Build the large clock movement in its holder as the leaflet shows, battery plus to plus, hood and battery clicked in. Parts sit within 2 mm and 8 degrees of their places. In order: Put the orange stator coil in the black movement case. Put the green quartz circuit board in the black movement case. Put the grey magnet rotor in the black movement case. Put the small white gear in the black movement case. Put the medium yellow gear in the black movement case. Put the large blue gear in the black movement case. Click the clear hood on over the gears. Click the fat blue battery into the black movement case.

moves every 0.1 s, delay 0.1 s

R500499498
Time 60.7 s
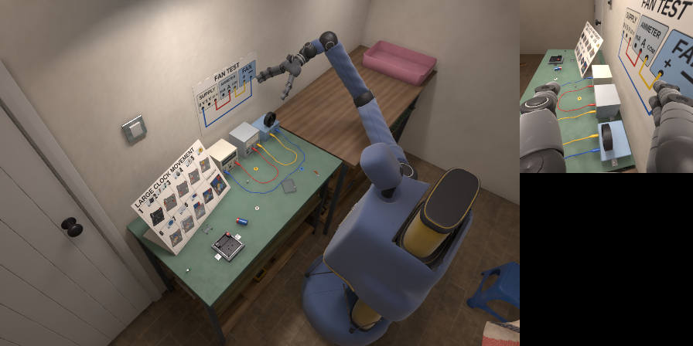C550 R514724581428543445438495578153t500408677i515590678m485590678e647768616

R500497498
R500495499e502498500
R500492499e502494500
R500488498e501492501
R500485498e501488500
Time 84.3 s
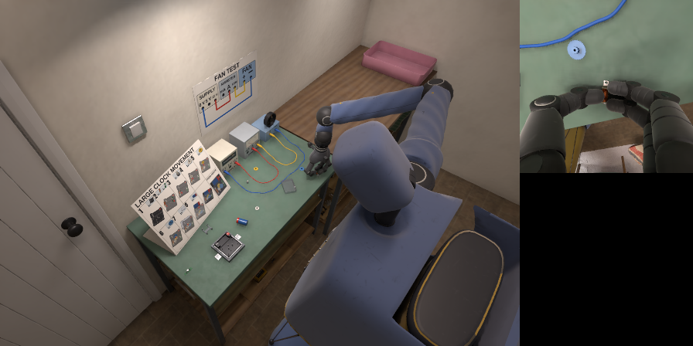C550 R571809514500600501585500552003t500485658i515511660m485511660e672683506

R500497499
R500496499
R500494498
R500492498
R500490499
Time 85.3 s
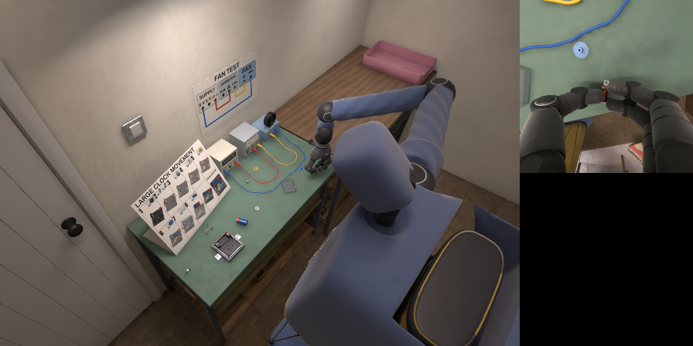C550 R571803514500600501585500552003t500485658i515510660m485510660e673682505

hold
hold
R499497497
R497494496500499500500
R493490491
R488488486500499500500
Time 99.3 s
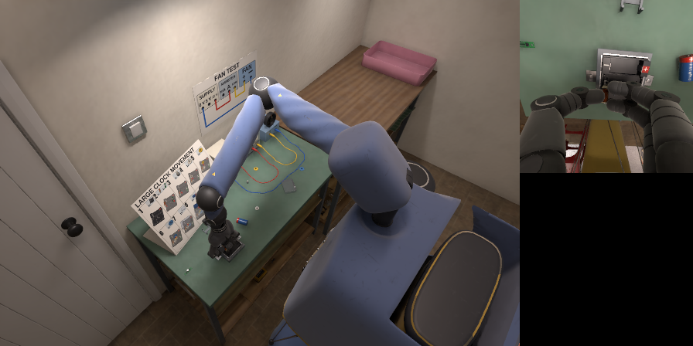C550 R463798401502600502562497579003t500486659i515511660m485511660e505668487

R501510499
R500505499
R500502499
R500501499
R501501499
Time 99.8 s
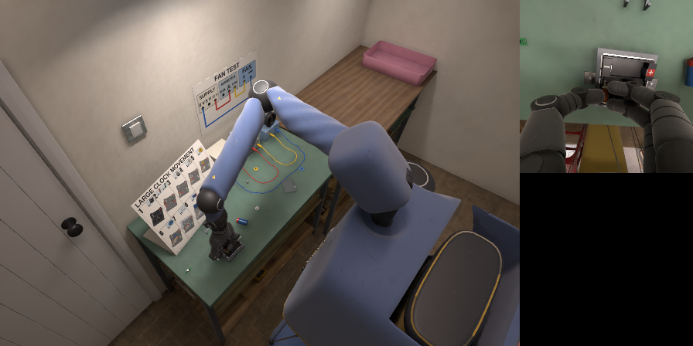C550 R463802401502600502560497580003t500486659i515511660m485511660e505671487

R501502499
R500502499
R500502499
hold
hold
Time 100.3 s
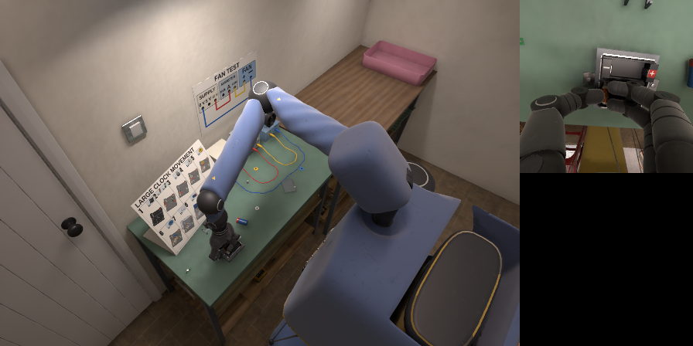C550 R463803401502600502560497580003t500486659i515511660m485511659e505671487

hold
hold
R500500498
R501500498
R501500499
hold
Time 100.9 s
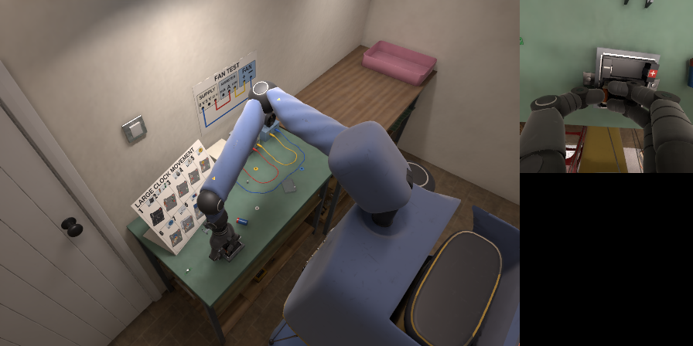C550 R463803401502600502560497580003t500486659i515511660m485511659e505672487

Rt500502499i500497498m500499500
hold
Rt500501499i500498499
Rt500501500i500499500m500499500
Rt500499500i500501500m500501500
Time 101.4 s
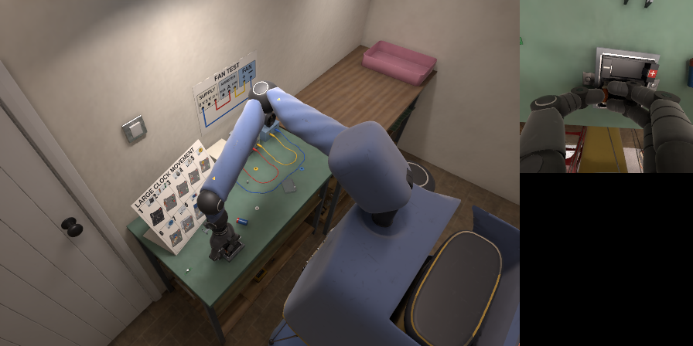C550 R463803401502600502560497580003t500485659i515511660m485511660e505672487

Rt500498500i500503500m500503500
Rt500497500i500504501m500504500
Rt500498500i500504501m500503500
hold
Ri500503501
Ri500503501
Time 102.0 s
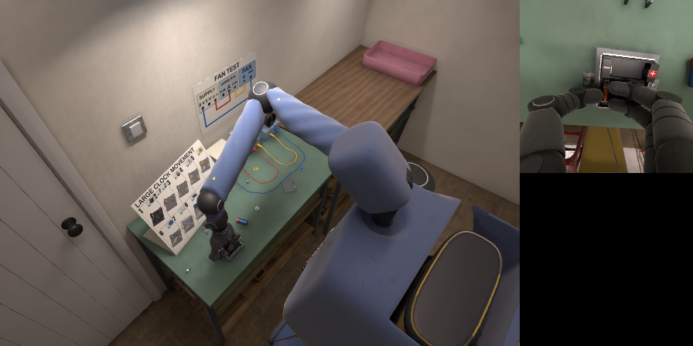C550 R463803401502600502560497580009t500483659i515513660m485514660e505672487

R501497499
R501494499i500503501
R500489498
R499485498
R499482499m500501500
R499482499i500499500
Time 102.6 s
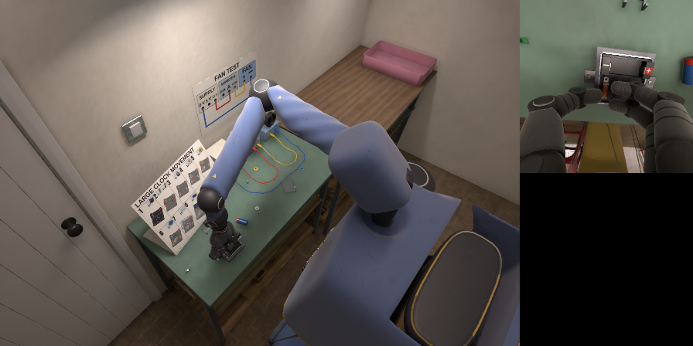C550 R463798401502600502560497580010t500483659i515516660m485514660e506668487

R500483499
R501486498
R500490498
R499493499
hold
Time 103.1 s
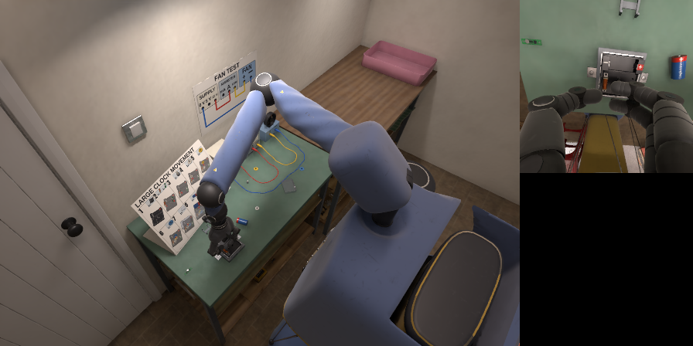C550 R463791401502600502560497580010t500483659i515515660m485515660e507663488

hold
hold
Rt500498503i500503503m500503503
Rt500483513i500519513m500519514
Rt500458521i500546521m500546522
Rt500439516i500562515m500561516
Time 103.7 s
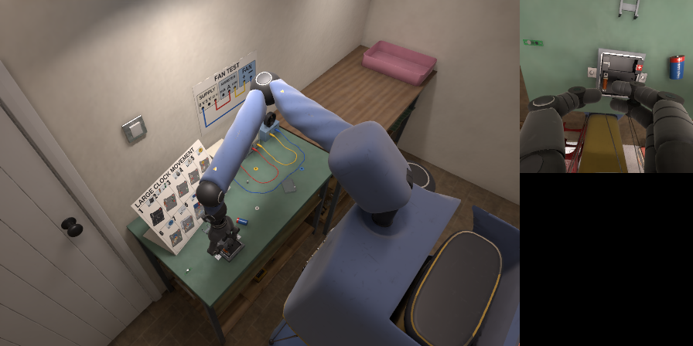C550 R463791401502600502560497580030t500473667i515525669m485526669e507663488

Rt500447506i500555504m500555504
Rt500465497
Rt500483496i500515497m500515497
Rm500506498
hold
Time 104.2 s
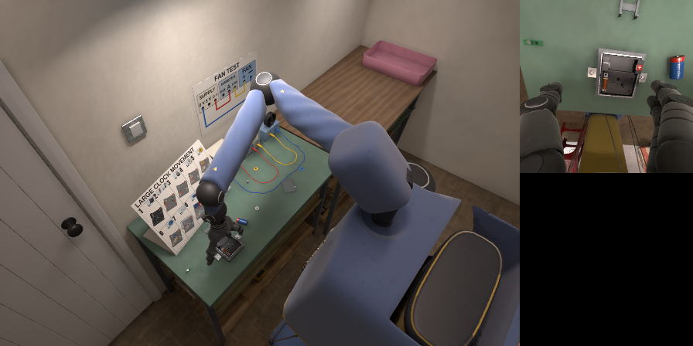C550 R463791401502600502560497580153t500409677i515589678m485589679e507663488

R500497498t500508500i500491500m500492500
R500495498501500501500t500512500i500488500m500488500
R500490498501500503500t500511500i500489500m500489500
R499485497501499507500t500509499i500490499m500490499
R499481496501498510500t500507499i500490499m500489499
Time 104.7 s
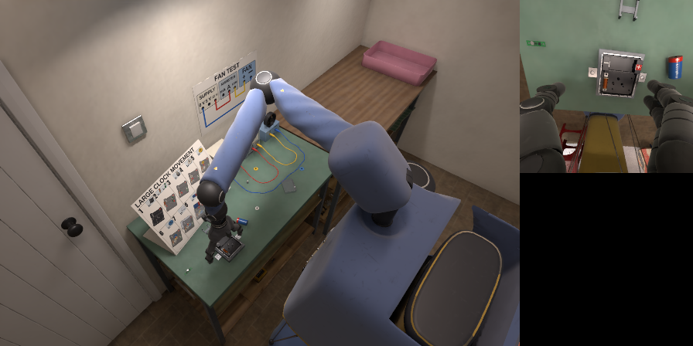C550 R463788401498600503560499580136t500420677i515578679m485578679e508660488

R498478496502498511500t500506500i500490500m500489500e508483504
R496478495502498512500t500506500i500488500m500488500
R494480493502498512500t500507500i500488500m500487500
R493484493502498512500t500508500i500489500m500488500
R493486494502498512500t500508500i500488500m500488500
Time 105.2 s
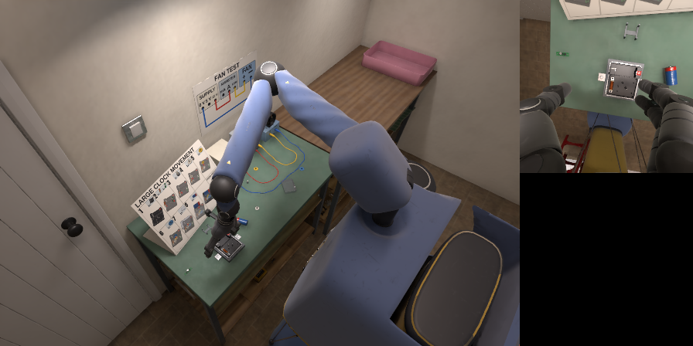C550 R460777399477597505556509582107t500431677i515560678m485560678e510653489

R494490494501498512500t500508500i500488500m500488500
R494492493501498513500t500509500i500488500m500488500
R494495494502498513500t500510500i500488500m500488500
R494497494502497512500t500510500i500488500m500488500
R494499493502497512500t500509500i500488500m500488500
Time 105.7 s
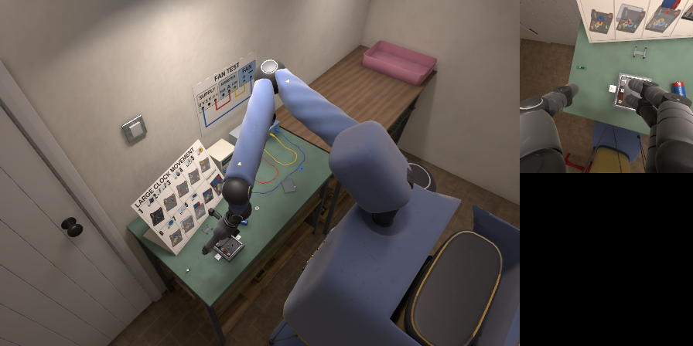C550 R456773397457590506550518584080t500442677i515545678m485544678e510653489

R494500493501498513500t500511500i500488500m500488500
R494501493501498513500t500512500i500488500m500488500
R494501494501498513500t500512500i500488500m500488500
R493500493502498514500t500512500i500488500m500489500e503522504
R494500493502498514500t500512500i500494500m500495500e505527506
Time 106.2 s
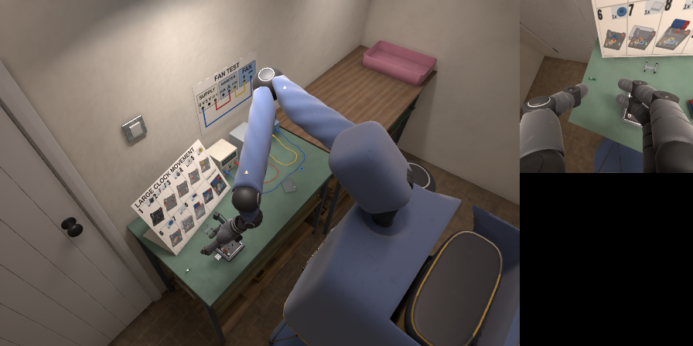C550 R452773394437578505541527587046t500459677i515527678m485526678e509661489

R494501492501498513500t500513500i500495500m500495500e512533511
R494501493501498511500t500513500
R494500494501498509500t500503499i500496499m500496499
R494498493501498506500t500511495i500489496m500490496
R493499492501498501500t500504499i500498499m500498499
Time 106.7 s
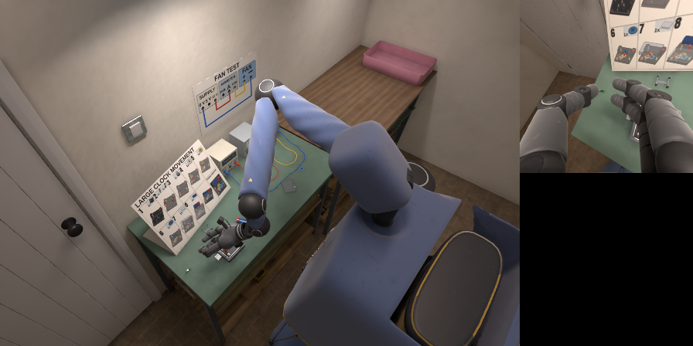C550 R447774391421562505531533589020t500476676i515518678m485518678e513677494

R492498491501498496500t500512497i500493498m500493498
R491497491501498492500t500516494i500490496m500490496
R492497492501499489500t500498502i500505502m500505502
R492497493501499487500
R491497494501499486500
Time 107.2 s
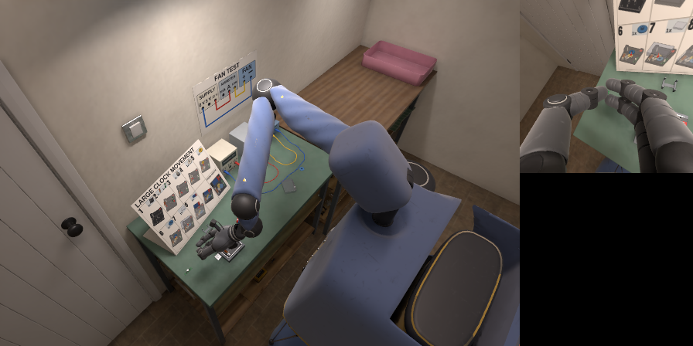C550 R443773388429570503532528591001t500488673i515511676m485511676e506667487

R491497494502499486500
R491498494502499486500
R491498493502499485500
R491497493501498485500
R490498494502498486500
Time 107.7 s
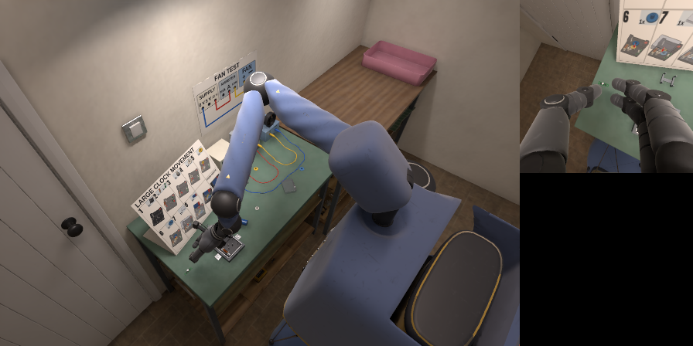C550 R439773385450586504535516592016t500480676i515518678m485518678e500657480

R490499494502499486500
R491501493502499485500e486490482
R491504493502499485500e484482477
R490509493502499486500e483483475
R490514494502499486500e482498476
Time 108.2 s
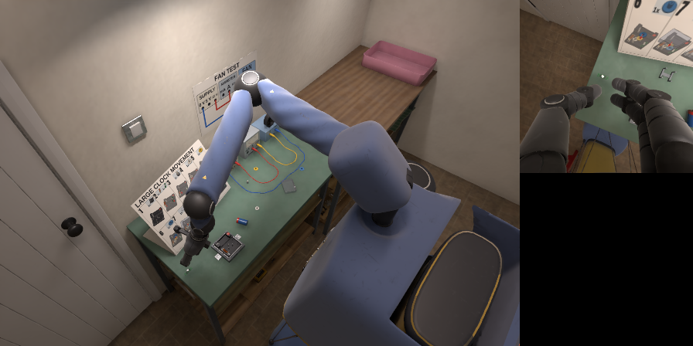C550 R434775382474596506535503593016t500480676i515518678m485518678e491650468

R491518494502499485500e481510477
R492523495502499485500e478502468
R493527495502499486500e478498465
R494529496502499487500e479510468
R496529497501499489500
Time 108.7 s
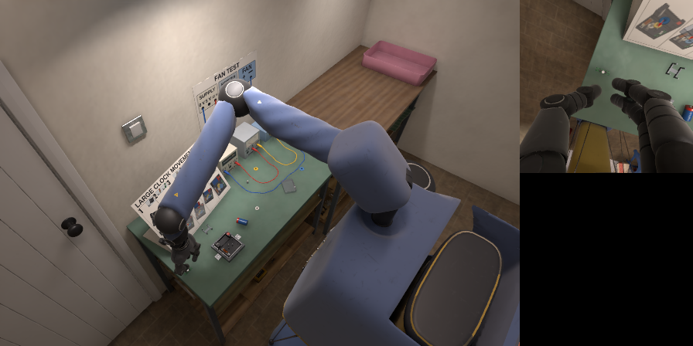C550 R430788380501600510533491594016t500480676i515518678m485518678e480652451

R497526498501499492500
R499519499501500496500
R501511500
R501505499500500500500
R501502499
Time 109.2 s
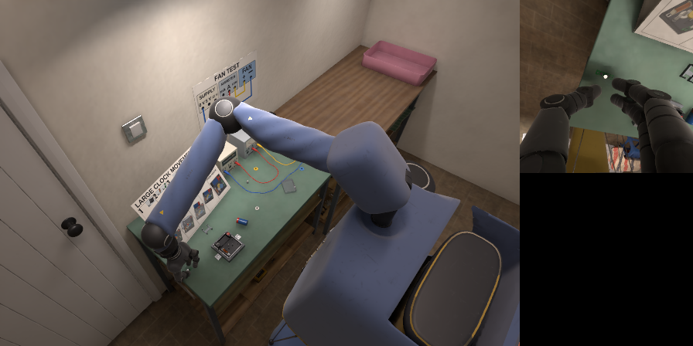C550 R429799380512599511531486594016t500480676i515518678m485518678e476660446

hold
hold
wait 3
R501498499
hold
hold
